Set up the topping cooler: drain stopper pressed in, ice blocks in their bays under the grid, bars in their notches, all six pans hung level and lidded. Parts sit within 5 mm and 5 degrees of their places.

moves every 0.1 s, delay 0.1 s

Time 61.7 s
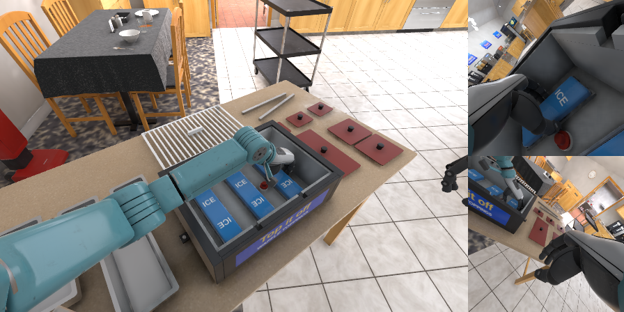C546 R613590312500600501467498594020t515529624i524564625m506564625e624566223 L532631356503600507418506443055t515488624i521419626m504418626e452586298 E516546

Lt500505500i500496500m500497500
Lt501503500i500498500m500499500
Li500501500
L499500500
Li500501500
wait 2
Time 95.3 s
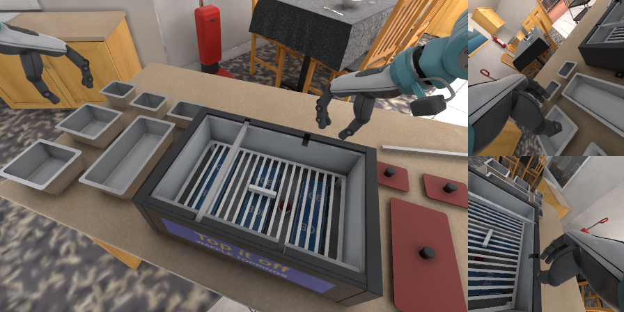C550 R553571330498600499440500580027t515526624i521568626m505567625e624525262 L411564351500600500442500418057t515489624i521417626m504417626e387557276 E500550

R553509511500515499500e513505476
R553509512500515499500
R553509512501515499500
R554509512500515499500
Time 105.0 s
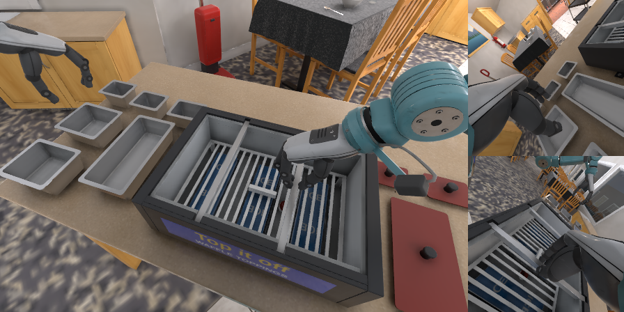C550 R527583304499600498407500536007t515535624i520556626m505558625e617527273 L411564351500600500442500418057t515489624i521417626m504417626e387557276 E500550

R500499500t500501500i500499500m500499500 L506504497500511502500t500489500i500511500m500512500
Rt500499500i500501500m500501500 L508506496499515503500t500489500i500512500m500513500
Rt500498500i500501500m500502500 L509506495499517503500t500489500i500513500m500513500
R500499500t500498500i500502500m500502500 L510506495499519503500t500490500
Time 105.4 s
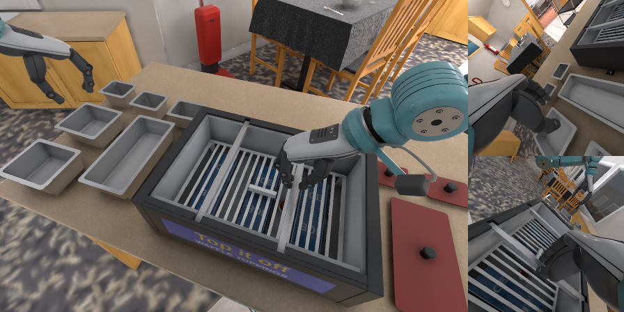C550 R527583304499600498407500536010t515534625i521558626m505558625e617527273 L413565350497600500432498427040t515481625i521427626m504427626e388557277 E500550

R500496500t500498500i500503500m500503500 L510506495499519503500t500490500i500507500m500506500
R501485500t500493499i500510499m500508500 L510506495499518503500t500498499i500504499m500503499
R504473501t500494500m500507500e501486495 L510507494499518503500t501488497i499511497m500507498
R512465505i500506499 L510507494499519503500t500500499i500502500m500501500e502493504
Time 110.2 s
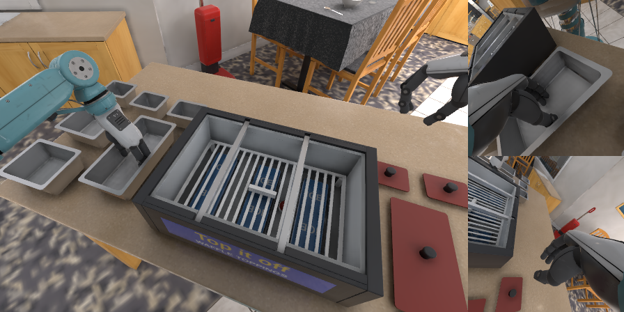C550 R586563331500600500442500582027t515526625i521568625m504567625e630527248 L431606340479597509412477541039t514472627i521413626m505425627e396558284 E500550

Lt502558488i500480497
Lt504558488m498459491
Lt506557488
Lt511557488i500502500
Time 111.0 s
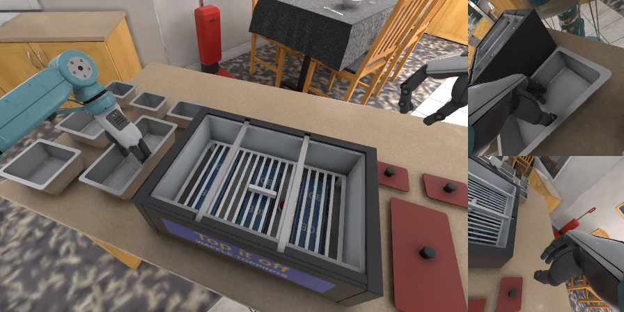C550 R586563331500600500442500582027t515526625i521568625m504567625e630527248 L431606340480598510412478542046t514472626i521399624m505422627e396558284 E500550

L500495500t501551490i500508501
L500482500t500551491i500507501m496460491
L501466500t504551492
L501457499t504551492i500500501e497480505
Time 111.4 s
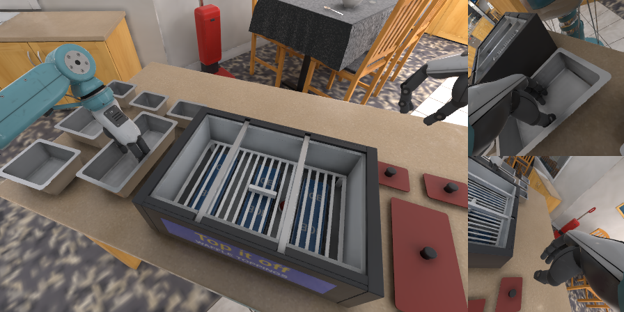C550 R586563331500600500442500582027t515526625i521568625m504567625e630526248 L431601340480597509412478542040t511470625i521407625m504424626e396557284 E500550

L503455499t504550492i500499500e498479505
L507456498t504549493m497459492e501481506
L513459496i500498500m498459492e502481506
L518461493t504548494e502478506
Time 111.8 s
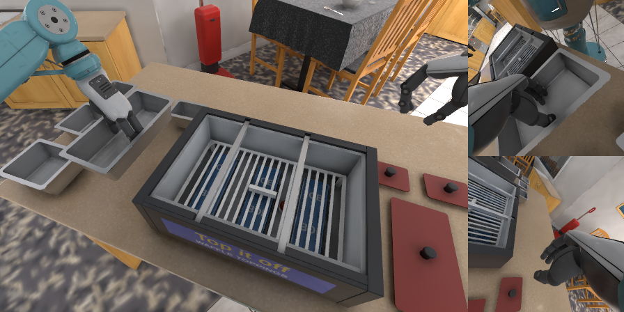C550 R586563331500600500442500582027t515526625i521568625m504567625e630526248 L434581339479597510412477542041t512471625i521407625m504422627e396547287 E500550

L525466490t505547494m498460491e505481506
L533471487t505546494e507485506
L540479485i501499499m499460490e509486507
L546486483t505546494e513491509
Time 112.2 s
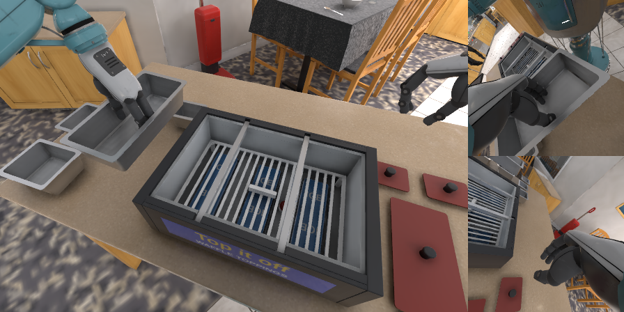C550 R586564331500600500442500582027t515526625i521568625m504567625e630526248 L448569334479597510412477542041t512469625i521405626m504421627e398540290 E500550

L549492482t505546494e517496510
L550497481t504545495
L550500481500499499500
L550501481t504546496i500501501
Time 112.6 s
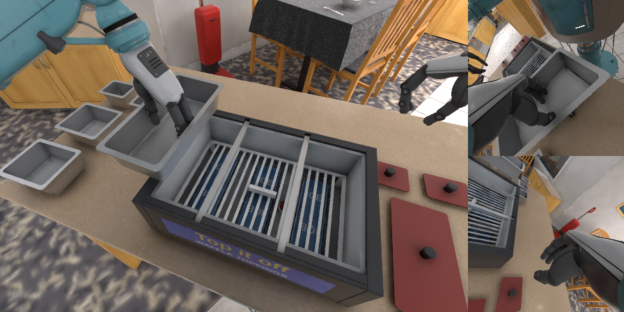C550 R586563331500600500442500582027t515526625i521568625m504567625e630526248 L469567326479597510412477541041t514467624i522404625m504419627e407539294 E500550

L550501481
L550500481
L549500481t503547496i500503501e531497509
L550500481e533495508
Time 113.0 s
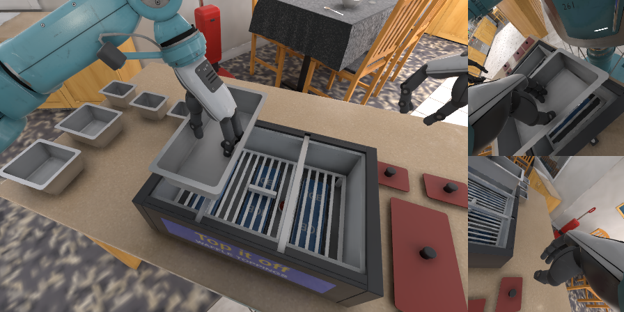C550 R586563331500600500442500582027t515526625i521568625m504567625e630526248 L490568318479597510412477541040t515466624i521404625m505417627e420539299 E500550

L550500482
L550500482i500503500
L550500481i500504500
L549500481500499499500
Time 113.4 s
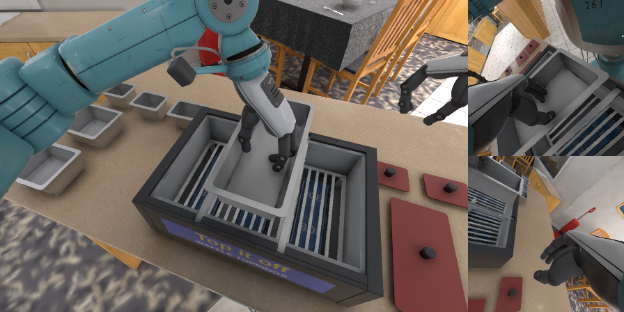C550 R586563331500600500442500582027t515526625i521568625m504567625e630526248 L512569310479597509412477541039t515465623i521406625m505417627e437538301 E500550

L549500481e539490498
L549501481e537478496
L542504484m497465490e531476495
L528511489i500499500e520485496
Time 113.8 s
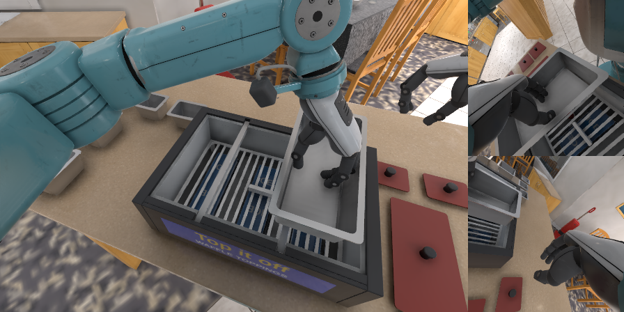C550 R586564331500600500442500582027t515526625i521568625m504567625e630526248 L530570303478597509412477540038t515464623i521408625m505416626e450533300 E500550

L514513495e509493498
L505508499e501495499
Lt502549497e499494500
Li500498500
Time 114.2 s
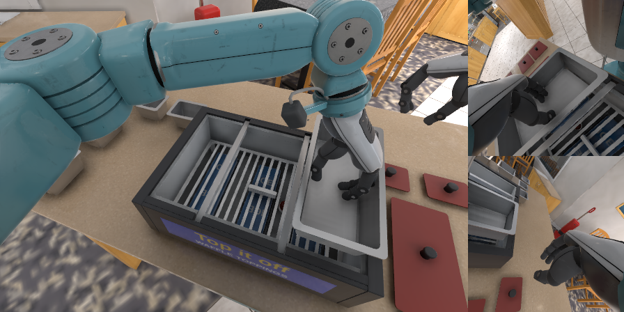C550 R586563331500600500442500582027t515526625i521568625m504567625e630526248 L536574301479597509411477540038t515464623i521407626m504417626e456527299 E500550

Lt502550497e498495500
Lm497464491
Li501498500
Lt503550496i501497500
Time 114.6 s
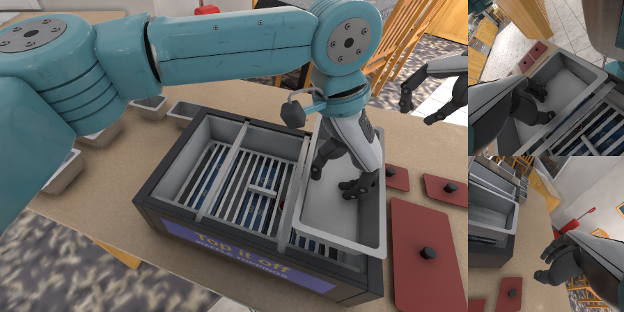C550 R586563331500600500442500582027t515526625i521568625m504567625e630526248 L536574301479597509411477540039t514465624i521407626m504416626e456526299 E500550

hold
Lm498465490
Li501497499
L500499500
L499502499498500501500
L499506498497499502500t503551496
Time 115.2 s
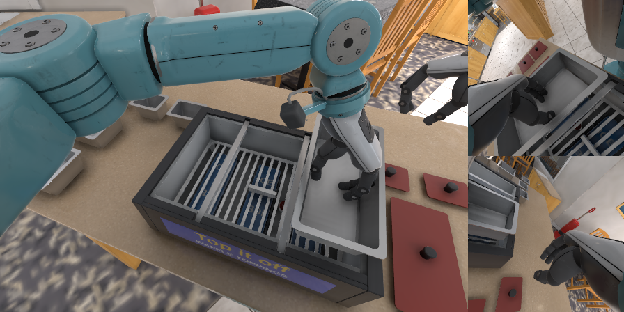C550 R586563331500600500442500582027t515526625i521568625m504567625e630526248 L536574301479597509411477541040t514465624i522404625m504416626e456526299 E500550

L500511498497499501500i500501500
L500515499498500501500i499502500
L500519500t503552495
L500521500
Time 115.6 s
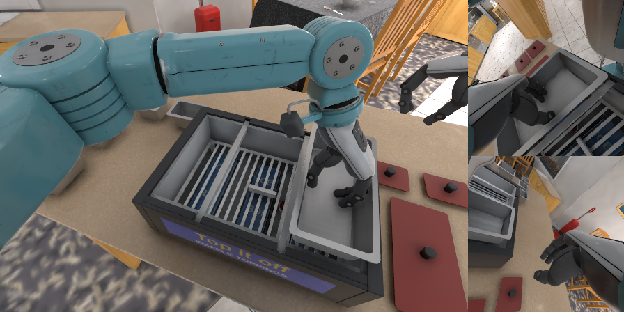C550 R586563331500600500442500582027t515526625i521568625m504567625e630526248 L535581300476597505412476541039t514465624i521405625m504416626e457531299 E500550

L500519500
L500515499m499464491
L500510500t503552496
L500506500
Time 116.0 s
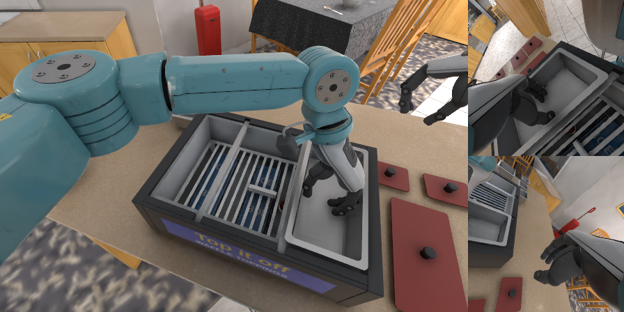C550 R586563331500600500442500582027t515526625i521568625m504567625e630526248 L535588300476597505412476541039t514465623i521406625m504416626e457535299 E500550

L500505500e499500500
L500504500t503552495e499499500
hold
L500500500
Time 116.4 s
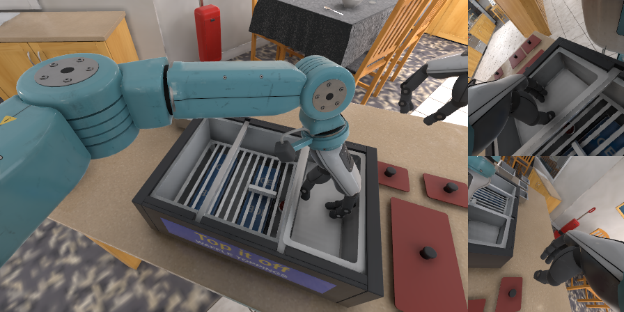C550 R586563331500600500442500582027t515526625i521568625m504567625e630526248 L535590300476597505412476541039t514465624i521406625m505416627e457535299 E500550

Lm498464490
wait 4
L501499499t501545497i500503500m498471493
L503499499500501500500t501507501i500507501m499500499
L505499499500503500500t501504501m500504499
L506499498t501504501i500506500m500506499
L505500498500502500500i500504500m500506500
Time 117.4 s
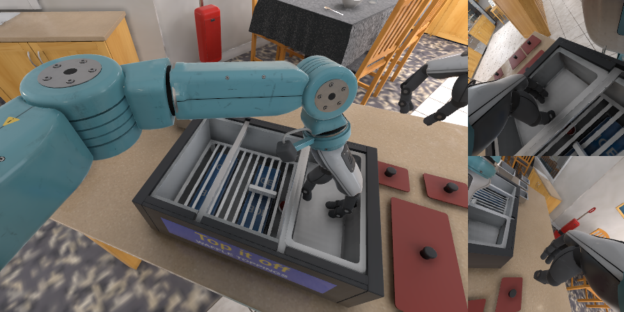C550 R586563331500600500442500582027t515526625i521568625m504567625e630526248 L537590300477597506413477543034t514466624i521412626m504422626e458536298 E500550

Lt501500500i500504500m500505500
L502500499500501500500i500505500m500505500
Lt500499500m500505500
Lt500498500i500505500m500505500
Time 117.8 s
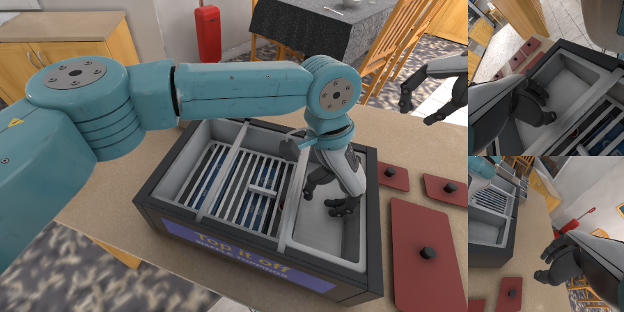C550 R586563331500600500442500582027t515526625i521568625m504567625e630526248 L537590300477597506413477544029t515467624i521418626m504430625e459536298 E500550

Lt500498500i500505500m500505500
Lt500497500i500505500m500505500
Li500505500m500505500
Lt500497500i500505500m500505500
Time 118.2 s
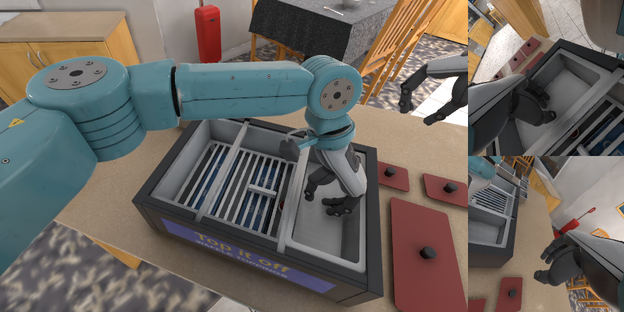C550 R586563331500600500442500582027t515526625i521568625m504567625e630526248 L537590300477597506413477544022t515465624i521423626m504435625e459536298 E500550

Lt500497500i500505500m500505500
Lt500497500i500505500m500505500
Lt500497500i500505500m500506500
Lt500497500i500505500m500506500
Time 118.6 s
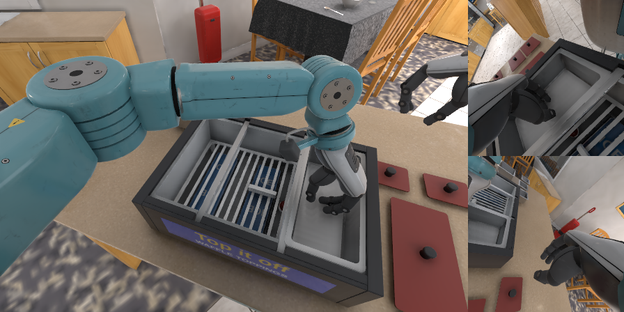C550 R586563331500600500442500582027t515526625i521568625m504567625e630526248 L537590300477597506413477544011t515462624i521429626m504442626e459536298 E500550

Lt500497500i500506500m500506500
Lt500496500i500506500m500505500
L500499500t500502500i500508500m500496500
L500487500t499510500i500502500m500490500
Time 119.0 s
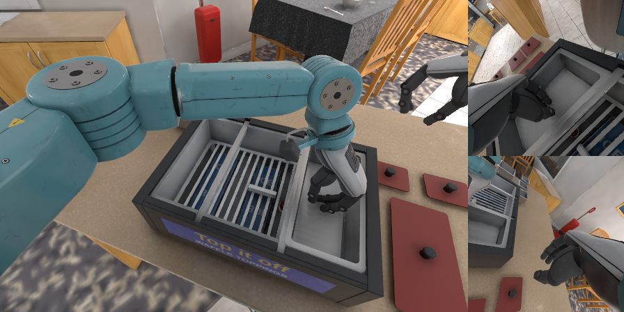C550 R586563331500600500442500582027t515526625i521568625m504567625e630526248 L537590300477597506413477544001t516458624i521436626m504449626e459536298 E500550

L500470500
L497457501m500494500
L494450502e496468499
L484457507500497500500e485463500
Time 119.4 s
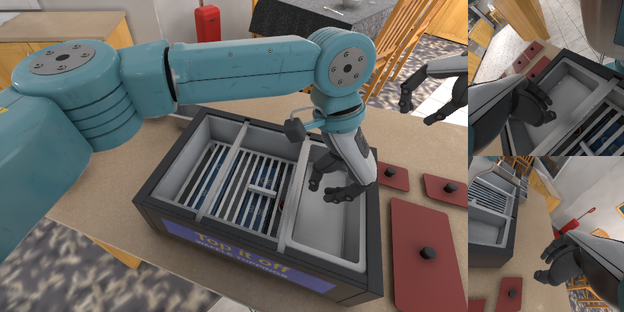C550 R586563331500600500442500582027t515526625i521568625m504567625e630526248 L537579300477597506413477544015t515467624i521438626m504439626e459530298 E500550

L474469512500494500500
L466484516500490500500
L462495518500485500500
L457501520500483501500
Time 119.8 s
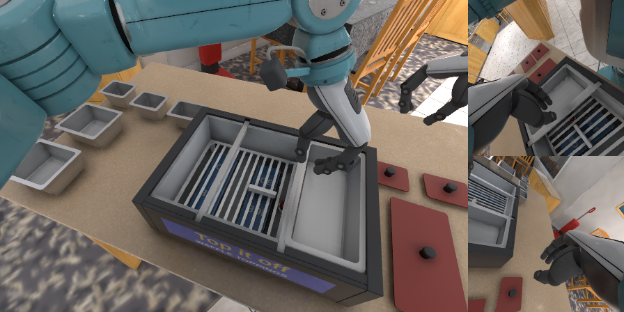C550 R586563331500600500442500582027t515526625i521568625m504567625e630527248 L525565305477597504409477534016t515468624i521437626m504438626e444519300 E500550

L452504522500484501500
L449506523500484500500
L449506524500484500500
L450505524500484501500
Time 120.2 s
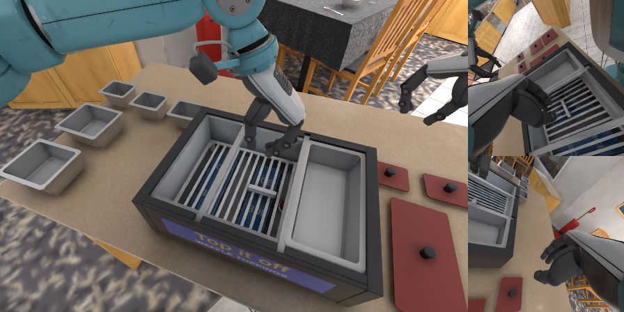C550 R586563331500600500442500582027t515526625i521568625m504567625e630526248 L504567314477597498403477510016t515468624i521437626m504438626e422521299 E500550

L450505523501484501500
L450505523501484501500e460501486
L449505523500484500500e464500485
L449505523500484500500
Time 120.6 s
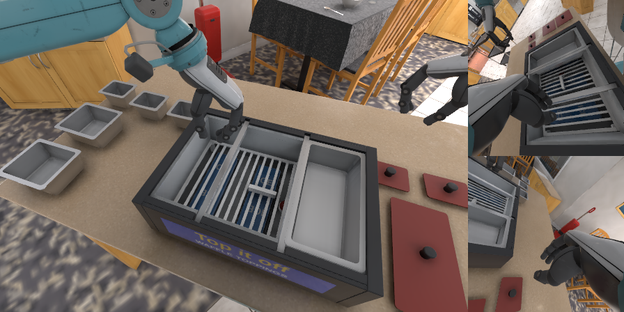C550 R586563331500600500442500582027t515526625i521568625m504567625e630526248 L483569324477597494404476486016t515468624i521437626m504438626e405522293 E500550

L450505523501484501500
L450505524501485501500
L450505524501485501500
L449505523501484500500e479502485
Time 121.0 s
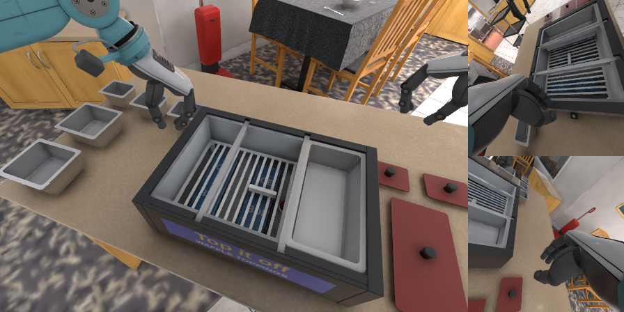C550 R586563331500600500442500582027t515526625i521568625m504567625e630526248 L464571333479597490409477467016t515468624i521437626m504438626e396524288 E500550

L449505523501484500500e482501486
L449505523500484501500e485503487
L450506523500484501500e488503489
L450505523501484500500
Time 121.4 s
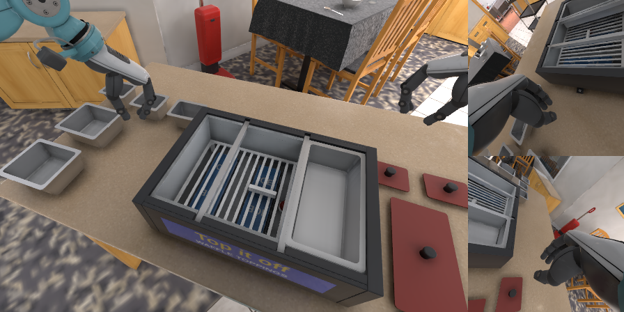C550 R586563331500600500442500582027t515526625i521568625m504567625e630527248 L439573344482597485421476444016t515468624i521437626m504438626e387526281 E500550

L449504524501484500500
L449505524501484501500
L450506523501484501500
L454506520501484501500
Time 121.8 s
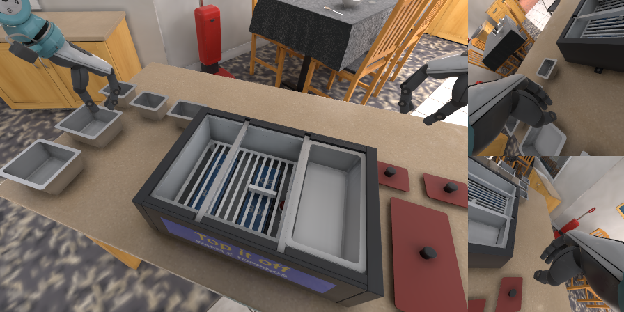C550 R586563331500600500442500582027t515526625i521568625m504567625e630526248 L417575354486597482437477426016t515468624i521437626m504438626e385528279 E500550

L460506518501484501500e503500503
L466514516501487501500e504503503
L470525515501492501500e507510507
L480532510e506514506
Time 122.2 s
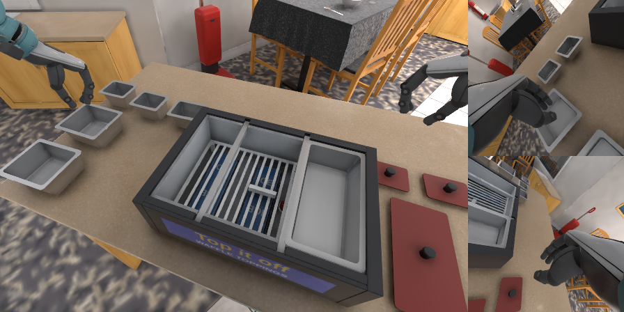C550 R586563331500600500442500582027t515526625i521568625m504567625e630527248 L402579361489597480452477415016t515468624i521437626m504438626e386529281 E500550

L491530505
L498520501
L500508500
L500501500
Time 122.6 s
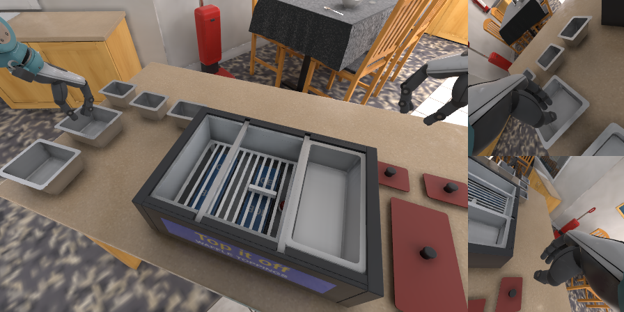C550 R586563331500600500442500582027t515526625i521568625m504567625e630526248 L396591363489597480455477414016t515468624i521437626m504438626e388535282 E500550

hold
hold
L500506500
L500511500
L500515500
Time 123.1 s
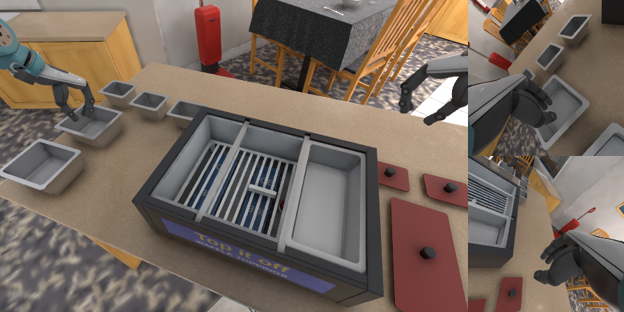C550 R586563331500600500442500582027t515526625i521568625m504567625e630527248 L396593363489597480455477414016t515468624i521437626m504438626e388536282 E500550

L500517500
L500519500
L500520501
L500520500
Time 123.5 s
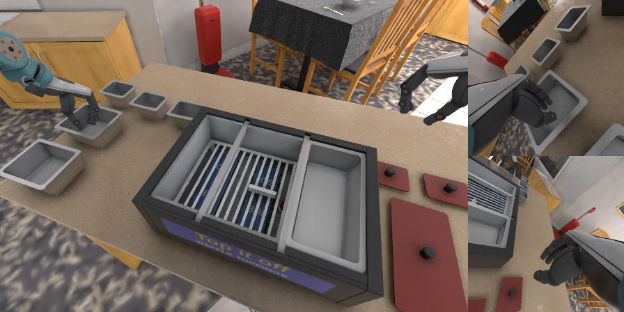C550 R586563331500600500442500582027t515526625i521568625m504567625e630526248 L396600363489597480455477414016t515468624i521437626m504438626e389540283 E500550

L500518500
L500511500
hold
hold
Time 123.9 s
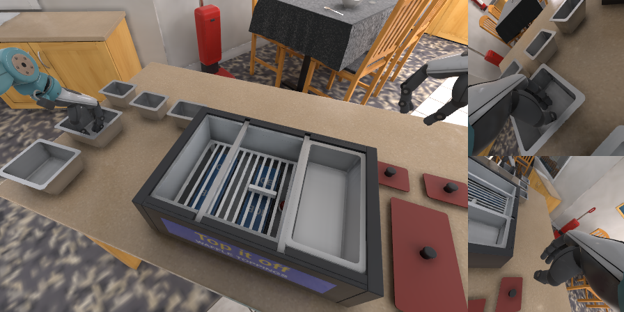C550 R586563331500600500442500582027t515526625i521568625m504567625e630526248 L396606363489597480455477414016t515468624i521437626m504438626e390542283 E500550

hold
L500500500t500505500i500496500m500495500
L500501500t500511500i500490500m500489500
Lt501516500i500485500m500485500
Lt501518500i500483500m500483500
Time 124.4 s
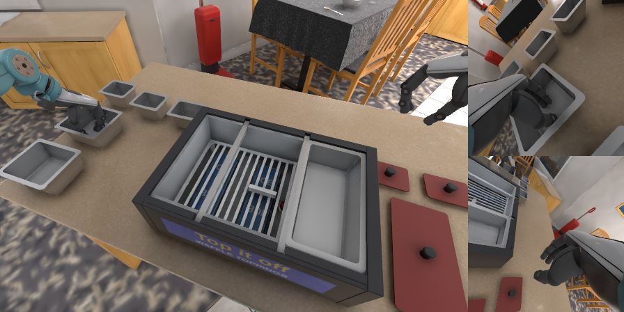C550 R586563331500600500442500582027t515526625i521568625m504567625e630526248 L396606363489597480455477414028t515473624i521429626m504432625e390542283 E500550

Lt501527500i500482500m500479500
Lt501538499i500483500m500468499
Lt502544497i500485499m499464497
Lt503550495i501484499m499461496
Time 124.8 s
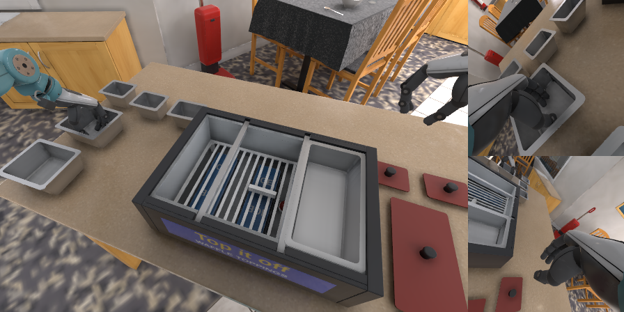C550 R586563331500600500442500582027t515526625i521568625m504567625e630526248 L396606363490597480455477414034t514470625i521416626m505428626e390542283 E500550

Lt502556491i501484498m498459494
Lt501562488i501483498m498457492
Lt503561488i501484498m498455491
Lt504559487i501484497m497456490
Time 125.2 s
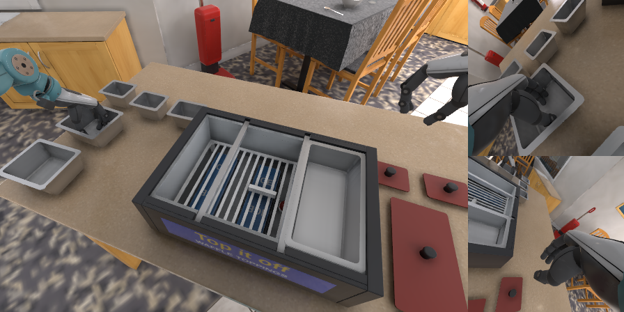C550 R586563331500600500442500582027t515526625i521568625m504567625e630527248 L396606363490598480455478414041t512472626i521407625m505425627e390542283 E500550

Lt509559487i501491498
Lt511558488i500497499
Lt513557489i500501501m497457490
Lt513556489i500503501
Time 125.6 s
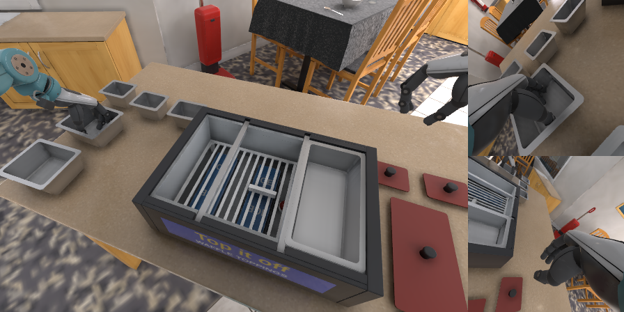C550 R586563331500600500442500582027t515526625i521568625m504567625e630526248 L396606363490598481454478414047t510472626i522397624m505424627e390542283 E500550

Li500504501m496457490
Lt515554490i499506501
L500501500t514553490i499507501
L500490500t517552491i499507501
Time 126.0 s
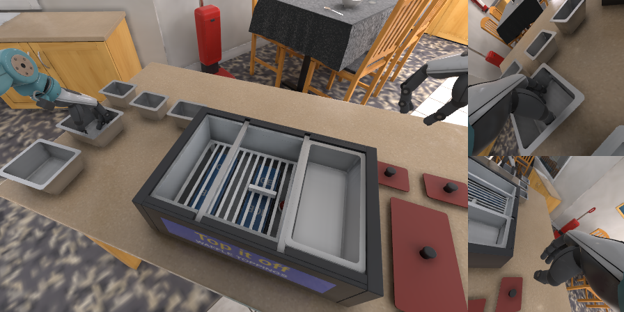C550 R586563331500600500442500582027t515526625i521568625m504567625e630527248 L396606363490598481454478414043t512470625i521401624m505425626e389542283 E500550

L501475500t514552492i500507501m495456490
L503462499500499500500t515552493e494479497
L506457498t508551494
L511458496t506551494
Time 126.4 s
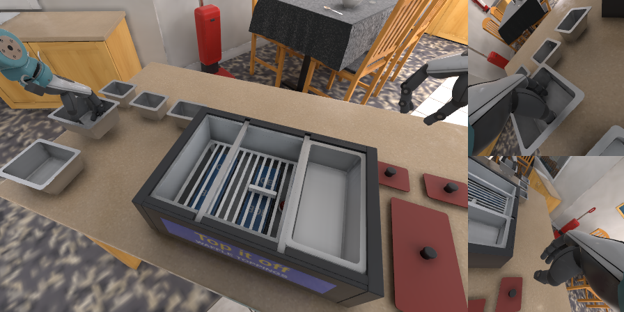C550 R586563331500600500442500582027t515526625i521568625m504567625e630526248 L397593363490597480455478413037t515468624i521407625m505425626e387535282 E500550

L517460494t504551494i500499500m494456490
L524465491t503550495
L530470489t503550495
L538477486t498548495i500499500
